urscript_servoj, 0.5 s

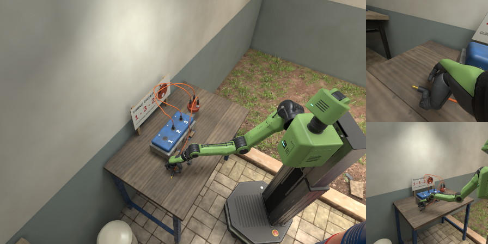R joints 31 -3 62 -51 31, 688 -101 27, 15 36 -92, 92 -39 0, 17, tips 17 25 106, 17 69 108, 7 44 74, -10 40 66. Torso joints 745. Base. Camera 694 577 1389, -6 -62 -78, -100 8 1
servoj([0.5494, -0.0540, 1.0758, -0.8831, 0.5475])
rq_move(211)
set_thumb([0.017, 0.025, 0.106])
set_index([0.017, 0.069, 0.108])
set_middle([0.007, 0.044, 0.074])
set_ring([-0.010, 0.040, 0.066])
set_torso([0.745])
set_base([0.000, 0.000, 0.0000])

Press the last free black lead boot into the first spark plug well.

servoj([0.5691, -0.0573, 0.9624, -0.7914, 0.5540])
rq_move(210)
set_thumb([0.017, 0.024, 0.106])
set_index([0.018, 0.070, 0.108])
set_base([0.000, 0.000, -0.0002])
